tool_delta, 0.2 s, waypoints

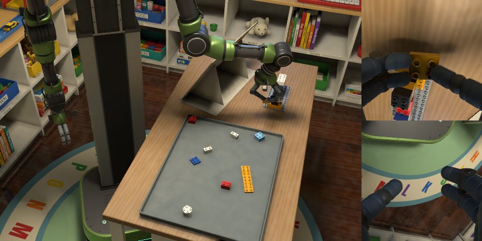R -520 1362 1438, 17 92 -35, 40 -39 -83, 45, tips 0 -32 145, 12 30 147, -12 30 147. L 380 1108 1422, 20 98 -4, -94 20 28, 20, tips 0 18 128, 12 -19 130, -12 -19 130. Base. Camera 1989, 1 65 76, 100 -1 0

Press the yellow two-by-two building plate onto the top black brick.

R500500500500500500501t500499500i500500500m500500500 L435471500485501508485t500497498i500503499m500503499
